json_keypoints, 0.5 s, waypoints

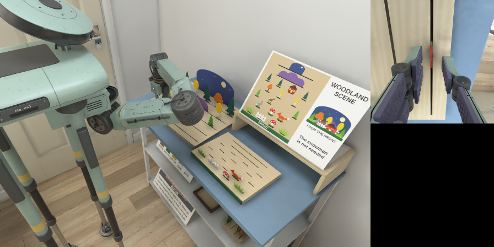R 531 73 75, 0 0 -100, -100 -9 0, 24. Base. Camera 3 -839 824, 46 62 -63, 81 -59 1
{"arm": {"points": [531.2, 72.7, 194.6, 553.2, 74.4, 74.6, 509.4, 70.7, 74.5]}, "base": [0.0, 0.0, 0.000]}

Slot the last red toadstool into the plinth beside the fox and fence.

{"arm": {"points": [532.8, 72.9, 161.7, 554.7, 74.7, 41.7, 510.9, 70.9, 41.7]}}
